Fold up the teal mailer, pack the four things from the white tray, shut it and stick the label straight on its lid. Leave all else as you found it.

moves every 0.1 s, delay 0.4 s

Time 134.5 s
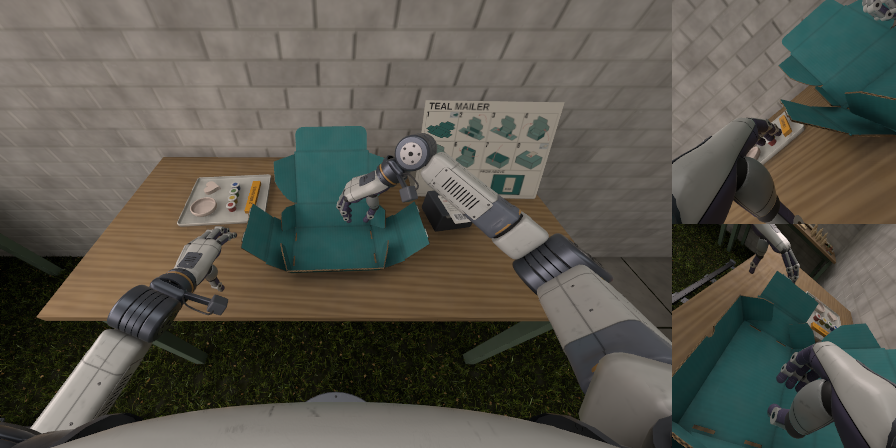C550 R515613353500600499400500508029t515525624i521569625m504570625r488570621l472573609e593586298 L431626326504590544491544411096t515520619i521389621m504388622r487388619l472391599e392613211 E500550

R505506504 Lt500497501i500500499m500499500
R500501500 Lt500502500
Li500497499
hold
hold
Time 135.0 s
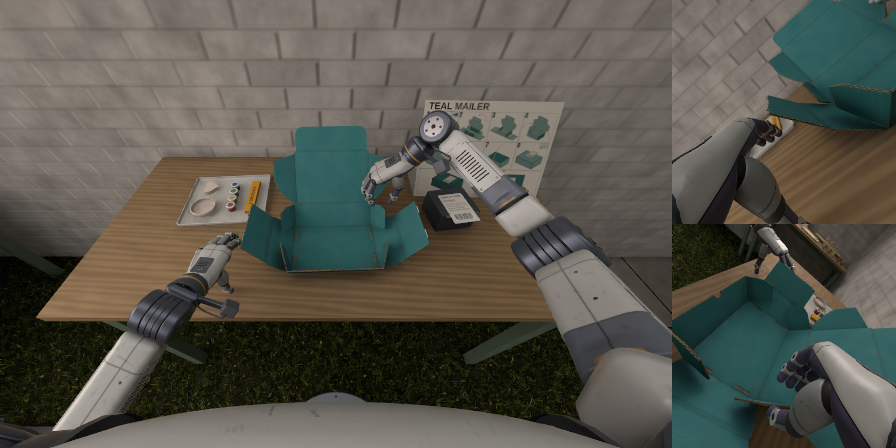C550 R530614367499600497400499496032t515524624i521570625m504570625r488570621l472573609e591581302 L434631327505590544490544411096t515515621i521391622m504390623r487389619l472391599e395615210 E500550

R500500500
R500499498 L499499499
R500498498
hold
hold
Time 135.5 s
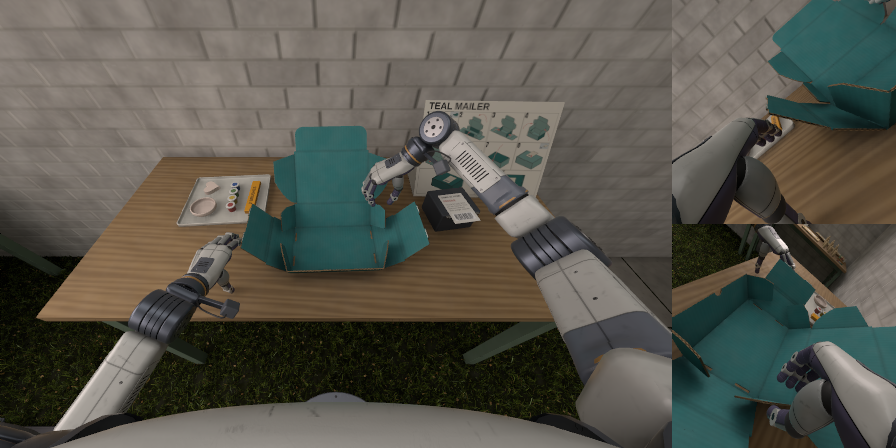C550 R530614367500600497400500496032t515524624i521570625m504570625r488570621l472573609e591581302 L434632327505590544490544411096t515517621i521390622m504389623r487389619l472391599e395615210 E500550

hold
R500515499t500503500i500499500r500499500l500498500
R500529498t500508498i500496499m500498499r500497500l500496500
R500532498t500504500i500498500m500499500
R500522499t501511498i500494499m500497500r500495500l500496500 L500500500
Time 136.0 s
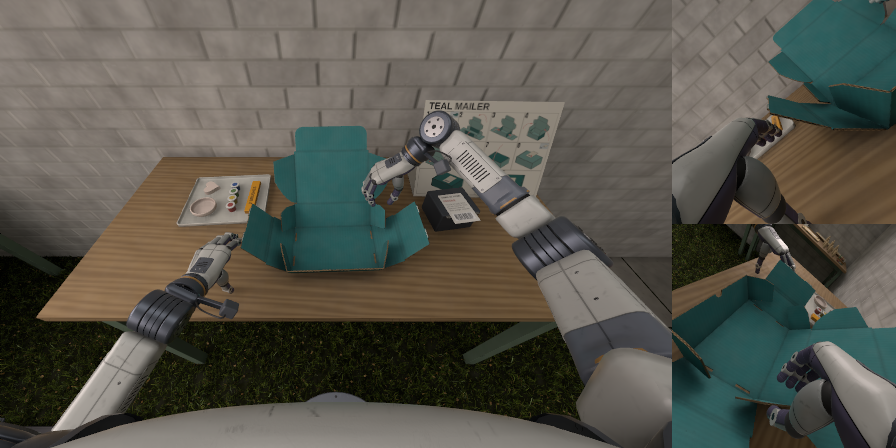C550 R530613366500600497400500496032t515524624i521570625m504570625r488570621l472573609e591581302 L434631327505590544490544411096t515517621i521390622m504389623r487389619l472391599e395615210 E500550

R500511499t500501501i500497501m500496501l500495500
Rt500501501i500497501r500496500l500494500
Rt499500501i500497500m500495500r500496500l500494500
Rt499502501i500494500m500494500r500496500l500494500
Rt500504500i500494500r500496500l501494500
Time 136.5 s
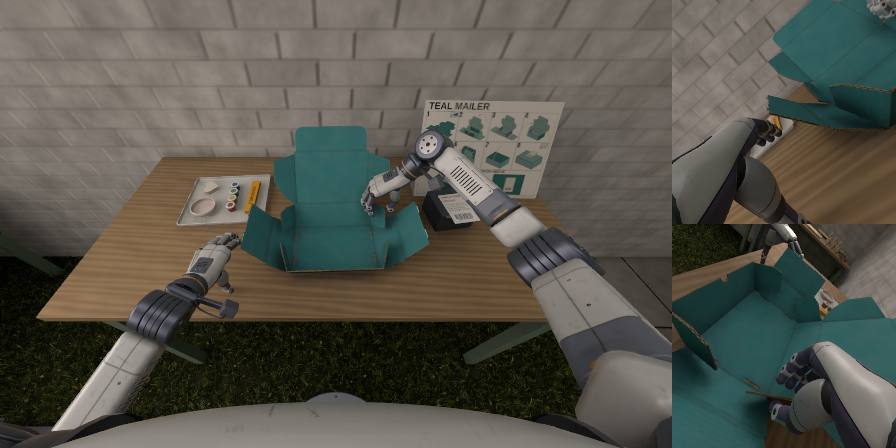C550 R530624366500600497400500496019t516532623i521566625m504568625r488566621l472568609e590585300 L434631327505590544490544411096t515517621i521390622m504389623r487389619l472391599e395615210 E500550

Rt500505500i500495500m500495500r500496500l501494500
Rt500506500i500494500m500494500r500495500l500494500
Rt500500499i500494500m500494500r499500500
Ri500494500m500494500
Rt500504499i500497499m500499499r500499499l500497500
